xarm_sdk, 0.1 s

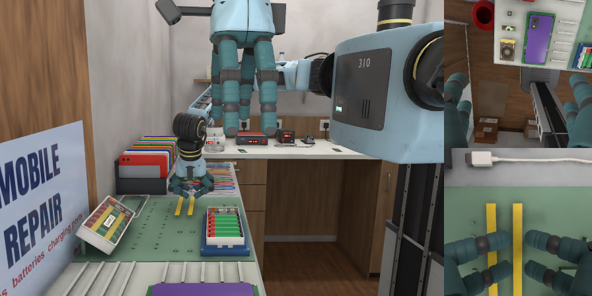R 444 -263 29, -3 -28 -96, -100 8 1, 12, tips 19 -14 109, 19 14 109, -19 14 109, -19 -14 109. L 402 250 314, 0 0 -100, 0 -100 0, 112, tips 19 66 131, 19 -66 131, -19 -66 131, -19 66 131. Base. Camera 467 617 351, -12 -97 -20, -99 12 1
right.set_servo_cartesian([443.7, -263.4, 29.0, 179.6, -16.3, -94.6])
right.set_gripper_position(90)
right.move_thumb(18.5, -14.0, 109.1)
right.move_index(18.6, 14.1, 109.3)
right.move_middle(-18.6, 14.3, 108.7)
right.move_ring(-18.6, -14.2, 108.8)
left.set_servo_cartesian([402.4, 249.9, 314.3, -180.0, 0.1, 0.0])
left.set_gripper_position(850)
left.move_thumb(18.6, 66.1, 131.0)
left.move_index(18.6, -66.1, 131.0)
left.move_middle(-18.6, -66.1, 131.0)
left.move_ring(-18.6, 66.1, 131.0)
base.move(0.0, 0.0, 0.0)

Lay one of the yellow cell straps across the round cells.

right.set_servo_cartesian([443.4, -263.6, 27.1, 180.0, -16.3, -94.9])
right.move_thumb(18.5, -14.8, 109.3)
right.move_index(18.6, 14.6, 109.7)
right.move_middle(-18.6, 14.9, 108.9)
right.move_ring(-18.6, -14.9, 108.9)
left.set_servo_cartesian([402.2, 250.0, 314.3, -180.0, 0.0, 0.0])
